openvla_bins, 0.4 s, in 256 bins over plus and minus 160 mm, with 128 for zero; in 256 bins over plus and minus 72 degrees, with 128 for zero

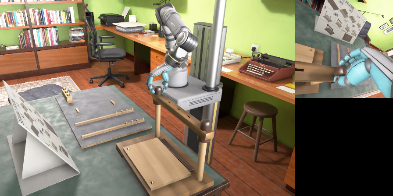R 43 -31 957, 3 92 40, -99 -2 12, 29, tips 12 19 104, 20 59 105, 5 62 105. Base. Camera 620, 0 -91 -42

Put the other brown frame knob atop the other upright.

130 127 130 128 64 99 108 129 127 128 128 129 128 128 127 128 128 128 128
